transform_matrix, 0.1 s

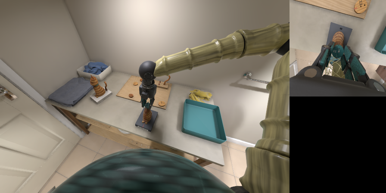R 507 15 194, 0 0 -100, -34 -94 0, 32. Base. Head 4 46. Camera 130 5 657, 69 5 -72, 7 -100 0
matrix: 0.942 -0.336 0.003 0.507 -0.336 -0.942 -0.001 0.015 0.003 0.000 -1.000 0.194; gripper: 0.032
base: 0.000 0.000 0.000
head: 0.071 0.811

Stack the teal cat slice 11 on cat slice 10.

matrix: 0.942 -0.336 0.003 0.507 -0.336 -0.942 -0.002 0.015 0.003 0.000 -1.000 0.173; gripper: 0.000
